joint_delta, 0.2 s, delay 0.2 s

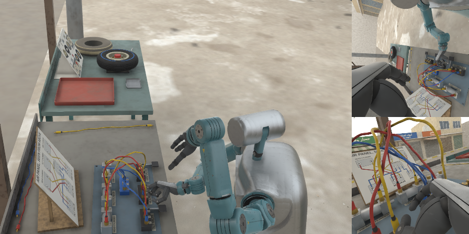R joints 46 30 -72 125 -23 -81 134, 508 -37 921, 60 61 -52, 77 -62 16, 6, tips 22 33 106, 19 63 107, 7 45 63. L joints 149 54 -70 83 125 -102 -49, 387 276 1393, 58 5 -81, 0 100 6, 96, tips 15 12 123, 21 -106 124, 4 -106 125. Torso joints 264. Base. Camera 292 1360 2153, 8 -87 -49, -99 -13 7

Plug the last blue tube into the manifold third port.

R599582605585818336345507t496494501i499504501m500499510 L499501500503500501501500 B500500500
